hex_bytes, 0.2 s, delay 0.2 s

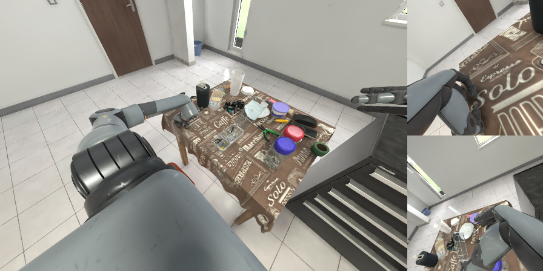R 389 198 281, -60 46 65, 79 27 54, 96, tips 17 -13 122, 29 106 124, 6 107 125, -18 107 121. L -134 648 607, 1 100 1, 75 0 -66, 11, tips 17 -27 108, 26 -66 109, 6 -44 75, -13 -40 67. Camera 1397, 0 78 63, 100 0 0

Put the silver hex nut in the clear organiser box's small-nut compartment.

800800801800800800000800800800800800800800800800800800800800800800800800800F838008008007FD822800800800800800800800
